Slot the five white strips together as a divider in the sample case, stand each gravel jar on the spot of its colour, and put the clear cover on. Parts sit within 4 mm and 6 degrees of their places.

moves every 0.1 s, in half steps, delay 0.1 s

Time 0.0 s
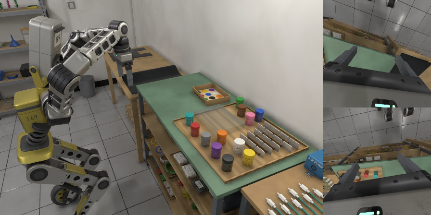C531 R455602479500600500453500588110e413575427 L439622568500600500453500588110e371580589

hold
R497518501
R495546502
R491574505
R485592509
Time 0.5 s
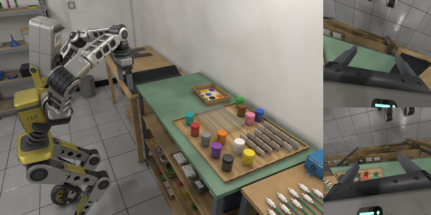C531 R454609480500600500453500588110e413576425 L439622568500600500453500588110e371580589

R475598515
R463592523
R453572529
R451548530
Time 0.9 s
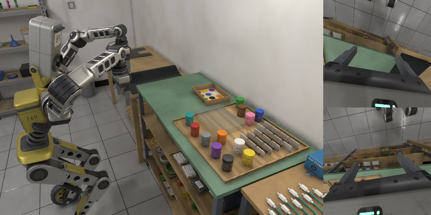C531 R447629483500600500453500588110e415582420 L439622568500600500453500588110e371580589

R463524523
R482508510
hold
hold
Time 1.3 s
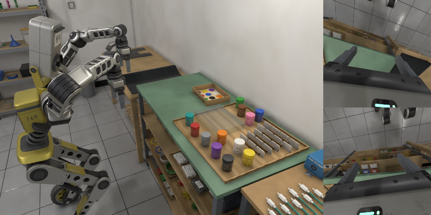C531 R441634487500600500453500588110e415581420 L439622568500600500453500588110e371580589

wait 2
L500498500
R500490500e499490502 L500490500e500490500
R500476500e499474502 L500476500e500476500
R500462500e500462500 L500462500e500464500
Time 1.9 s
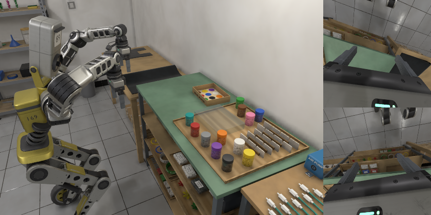C531 R441633487500600500453500588110e415580420 L439621568500600500453500588110e371579589

R500452500e499456502 L500452500e501458498
R500450500e497456501 L500450500e501456498
R500452500e499456502 L500454500e501458498
R500458500e500458500 L500458500e500458500
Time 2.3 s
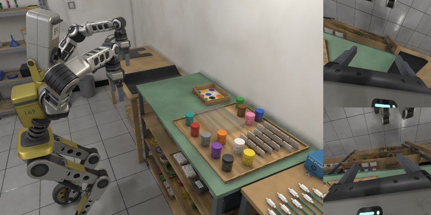C531 R441623487500600500453500588110e414571420 L439611568500600500453500588110e371571588

R500460500e500458500 L500460500e500458500
R500460500e500460500 L500460500e500458500
R500460500e500460500 L500460500e500460500
R500460500e500460500 L500460500e500460500
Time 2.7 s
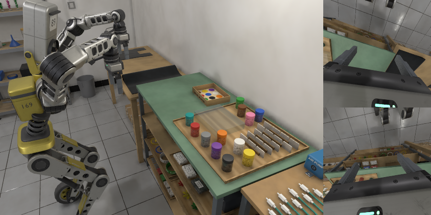C531 R441614487500600500453500588110e414562420 L439602568500600500453500588110e371561588

R500466500e501462498 L500464500e499460502
R500476500e503466497 L500476500e499464506
hold
hold
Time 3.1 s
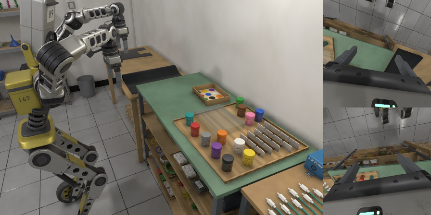C531 R441606487500600500453500588110e414554420 L439594568500600500453500588110e371553589

hold
hold
hold
B500500498
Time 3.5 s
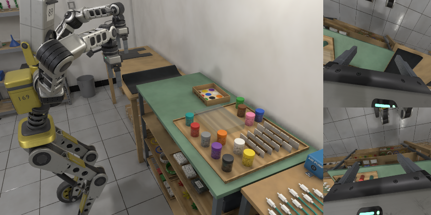C531 R441606487500600500453500588110e415553420 L439595568500600500453500588110e371553589

B500500487
B500500470
R499500497 B500500456
L502498496 B500500452
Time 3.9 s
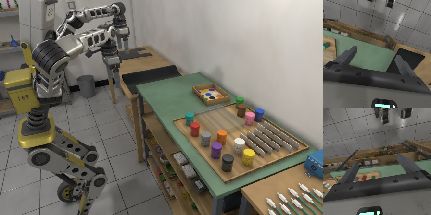C531 R440606483500600500457500590110e411553417 L441595564500600500456500590110e375553588

B500500460
L500500500 B500500476
B501500491
R501498503 L498500504 B503500494
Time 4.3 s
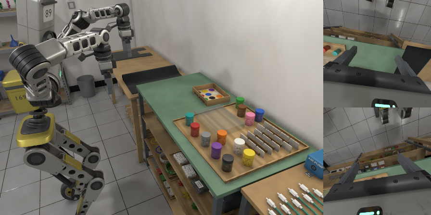C531 R437606471500600500467500595110e400554409 L448594551500600500467500595110e384553583

B507500488
B511500479
R501502498 B515500471
B518499463
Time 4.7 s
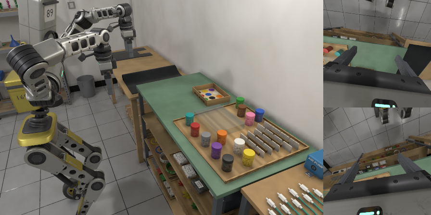C531 R438606469500600500471500596110e399553408 L452594548500600500471500596110e390553582

R501500498 L501500498 B521499457
B524499451
B527499445
B530498440
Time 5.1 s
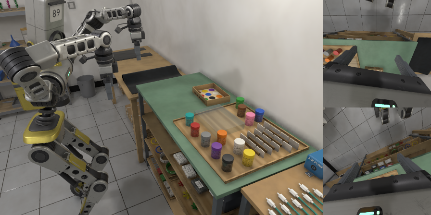C531 R442606459500600500483500599110e395554404 L465594536500600500483500599110e408553578

B532498435
L501500498 B534498431
L501500498 B536498427
B538497423
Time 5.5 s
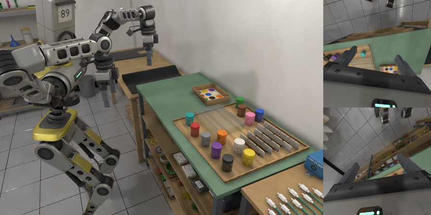C531 R444606443500600500503500600110e388554398 L483594514500600500503500600110e435553566

B539497421
R499500497 B540497419
R498500499 B540497418
B540497417
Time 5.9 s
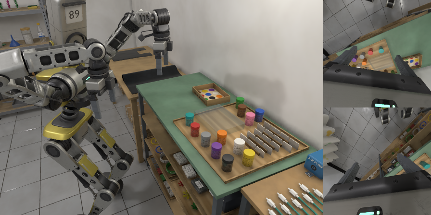C531 R444606426500600500524500597110e378554394 L496594488500600500524500597110e464553546

B541497417
B541497418
B540497420
B538497422
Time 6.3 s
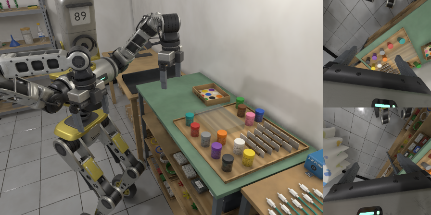C531 R437606404500600500550500586110e366554392 L505594448500600500550500586110e488553517

B537497424
B535497428
B533498432
B531498437
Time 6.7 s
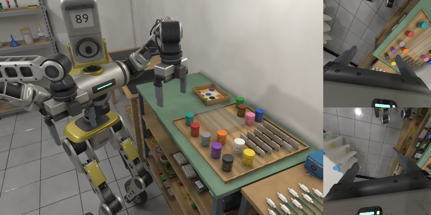C531 R427606388500600500569500572110e355554393 L503594415500600500569500572110e502553486

B529499442
B526499447
R502500501 B523499453
B520499460
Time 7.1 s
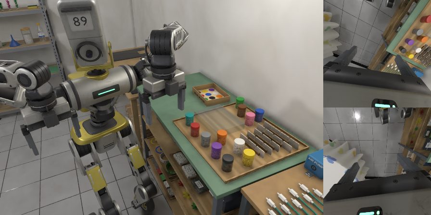C531 R418606378500600500581500559110e347554395 L497594391500600500581500559110e509553461

L502500501 B517499466
B513500473
B509500481
B506500488
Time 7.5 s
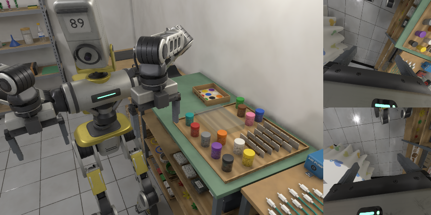C531 R411606372500600500587500550110e343554397 L491594376500600500587500550110e511553445

R502498501 L501500503
hold
hold
hold
